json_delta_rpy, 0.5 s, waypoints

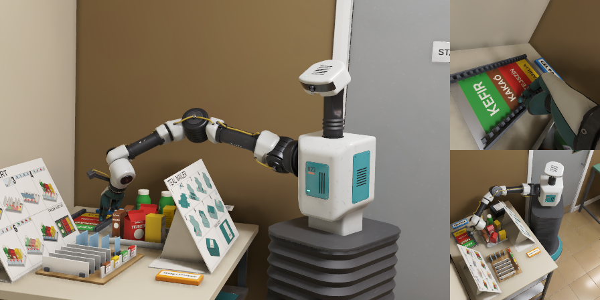R 374 -724 889, 15 -9 -98, -46 -89 1, 0, tips 14 53 119, 22 47 124, 9 57 128, -10 43 57, -22 42 51. Base. Camera 1614 1078 1470, -71 -69 -14, -70 71 5

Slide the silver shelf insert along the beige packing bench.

{"arm": {"position": {"x": -8.3, "y": 14.6, "z": -3.6}, "rotation": {"roll": 1.0, "pitch": 0.9, "yaw": -0.7}, "thumb": {"thumb_x": 7.1, "thumb_y": 28.0, "thumb_z": -19.0}, "index": {"index_x": -4.5, "index_y": -17.0, "index_z": -10.0}, "middle": {"middle_x": -6.7, "middle_y": -27.6, "middle_z": -17.4}, "ring": {"ring_x": 0.0, "ring_y": 0.6, "ring_z": -0.6}, "little": {"little_x": 0.3, "little_y": 0.0, "little_z": -0.1}}, "base": {"forward": -0.1, "left": 0.2, "turn_left": 0.0}}
